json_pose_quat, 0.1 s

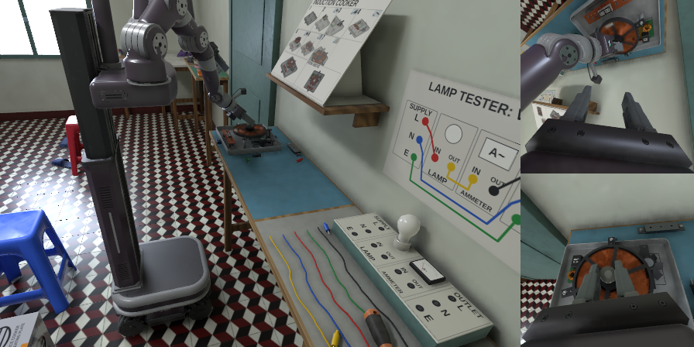R 484 137 102, 75 13 -65, 16 -99 -1, 28. L 369 212 329, 57 -48 -67, 62 78 -4, 56. Base. Camera 76 -1218 603, 29 82 -49, 95 -31 5
{"right": {"position": [0.484, 0.137, 0.102], "rotation": [0.038, -0.905, -0.068, -0.418], "gripper": 0.028}, "left": {"position": [0.369, 0.212, 0.329], "rotation": [0.379, 0.294, 0.865, -0.150], "gripper": 0.056}, "base": [0.000, 0.000, 0.000]}

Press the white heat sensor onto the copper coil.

{"right": {"position": [0.485, 0.136, 0.091], "rotation": [0.036, -0.910, -0.072, -0.407], "gripper": 0.000}, "left": {"position": [0.371, 0.213, 0.329], "rotation": [0.378, 0.293, 0.865, -0.150]}}
